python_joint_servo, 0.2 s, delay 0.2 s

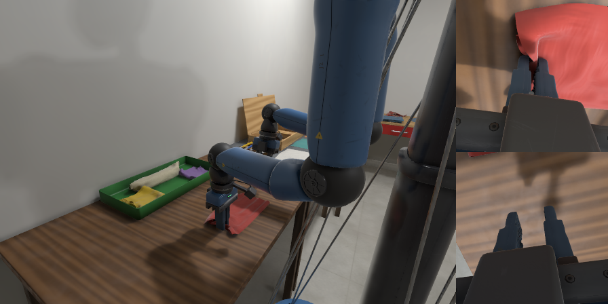R joints 4 -14 112 10 -99 -93, 350 -197 92, 0 17 -99, 100 0 1, 29. L joints -21 -12 97 3 -84 19, 334 102 14, -1 -6 -100, -3 -100 6, 8. Torso joints 778. Base. Camera -2 626 456, 50 -80 -32, -84 -54 4
right.servo_j([0.075, -0.240, 1.961, 0.175, -1.728, -1.623])
right.gripper.move(0.029)
left.servo_j([-0.374, -0.207, 1.696, 0.059, -1.473, 0.335])
left.gripper.move(0.008)
torso.move(0.778)
base.move(0.000, 0.000, 0.000)

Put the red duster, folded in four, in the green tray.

left.servo_j([-0.411, -0.202, 1.730, 0.039, -1.518, 0.376])
left.gripper.move(0.005)
